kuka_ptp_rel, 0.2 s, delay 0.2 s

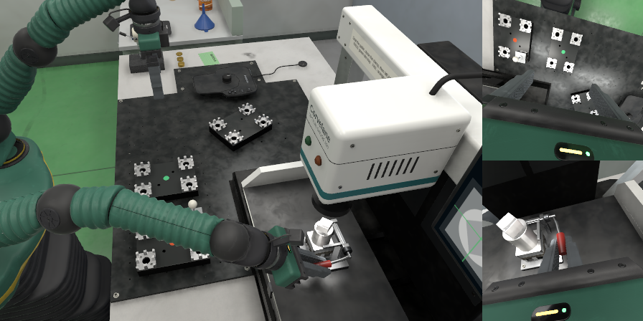R joints 6 63 -34 40 62 41 137, 832 -376 1047, 76 0 -65, 0 -100 0, 15. L joints -7 36 2 30 -1 113 8, 540 131 1231, 0 0 -100, 0 100 0, 110. Torso joints 609. Base. Camera 573 -730 1775, 16 69 -71, 98 -21 1

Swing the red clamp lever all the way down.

R: PTP_REL {A1 -0.18, A2 -0.65, A3 0.23, A4 1.12, A5 0.18, A6 -0.29, A7 -0.70}
R: GRIP(32.8)
L: PTP_REL {A1 -0.04, A2 -0.80, A3 0.01, A4 1.21, A5 0.00, A6 -0.50, A7 0.07}
